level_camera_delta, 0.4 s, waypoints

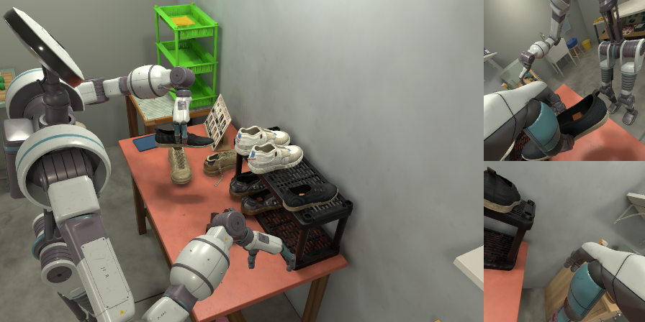R 176 1151 932, 17 99 -1, 98 -17 -5, 108, tips 22 -7 153, 30 122 154, 6 122 154. L -197 1019 1489, -1 100 1, -17 -1 98, 39, tips 21 -26 153, 30 -84 154, 6 -87 154. Base. Camera 1399, 4 61 79, 100 -7 0

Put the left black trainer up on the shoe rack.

R500500500500500500501t500500500i500500500m500500500 L625428444499467498485t502479496i500514497m500506498 B500500500
